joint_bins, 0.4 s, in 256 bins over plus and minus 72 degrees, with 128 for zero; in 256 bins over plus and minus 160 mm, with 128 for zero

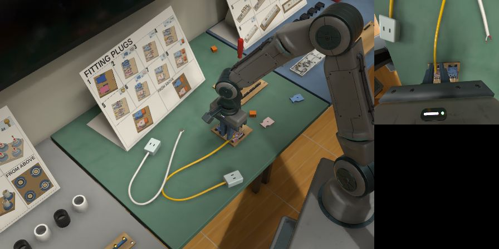R joints 32 24 25 123 -16 37 -69, 463 -75 813, 0 0 -100, 96 -28 0, 14. Torso joints 412. Base. Camera 147 788 1932, 30 -57 -76, -90 -44 -2

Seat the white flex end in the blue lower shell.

121 136 133 111 124 139 120 56 128 128 128 128
